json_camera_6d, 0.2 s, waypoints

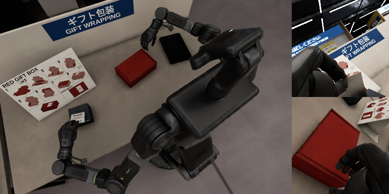R 27 -346 1123, 0 38 92, -75 61 -25, 36, tips 15 21 124, 22 73 125, 4 73 125, -12 73 122, -27 76 109. L -380 145 899, 5 -60 80, -4 80 60, 0, tips 15 -41 123, 20 -52 125, 4 -51 125, -13 -47 121, -27 -49 110. Base. Camera 1818, 1 -39 -92
{"right": {"position": [0.027, -0.346, 1.123], "rotation": [0.656, 0.698, -0.287, -0.755, 0.606, -0.252], "gripper": 0.036, "thumb": [0.015, 0.021, 0.124], "index": [0.022, 0.073, 0.125], "middle": [0.004, 0.073, 0.125], "ring": [-0.012, 0.073, 0.122], "little": [-0.027, 0.076, 0.109]}, "left": {"position": [-0.380, 0.145, 0.899], "rotation": [0.998, 0.062, -0.021, -0.037, 0.798, 0.601], "gripper": 0.000, "thumb": [0.015, -0.041, 0.123], "index": [0.020, -0.052, 0.125], "middle": [0.004, -0.051, 0.125], "ring": [-0.013, -0.047, 0.121], "little": [-0.027, -0.049, 0.110]}, "base": [0.000, 0.000, 0.000]}

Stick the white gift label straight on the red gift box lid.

{"right": {"position": [0.027, -0.346, 1.123], "rotation": [0.656, 0.698, -0.286, -0.755, 0.606, -0.251], "gripper": 0.036, "thumb": [0.015, 0.022, 0.124], "index": [0.021, 0.072, 0.125], "middle": [0.004, 0.071, 0.125], "ring": [-0.012, 0.073, 0.122], "little": [-0.027, 0.076, 0.109]}, "left": {"position": [-0.350, 0.110, 0.856], "rotation": [0.998, 0.061, -0.022, -0.038, 0.827, 0.560], "gripper": 0.000, "thumb": [0.016, -0.050, 0.119], "index": [0.020, -0.044, 0.122], "middle": [0.005, -0.046, 0.123], "ring": [-0.012, -0.047, 0.121], "little": [-0.027, -0.049, 0.110]}, "base": [0.000, 0.000, 0.000]}
